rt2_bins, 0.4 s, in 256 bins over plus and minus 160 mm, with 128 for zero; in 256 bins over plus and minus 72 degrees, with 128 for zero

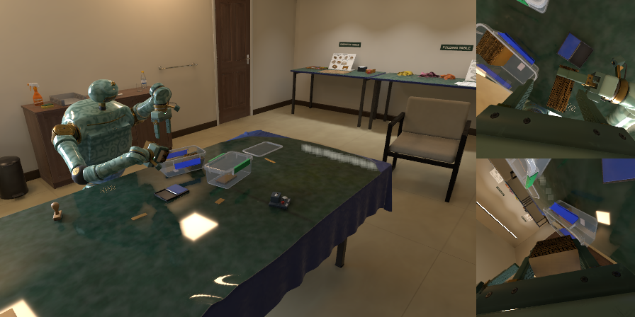R 608 -9 184, -17 93 -33, -29 -37 -88, 64. L 601 16 294, -1 0 -100, 17 -99 0, 84. Base. Camera 1783 -1127 800, -50 78 -38, 84 54 -1

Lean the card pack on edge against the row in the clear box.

0 149 162 148 160 104 130 130 128 128 128 128 128 128 60 128 128 128
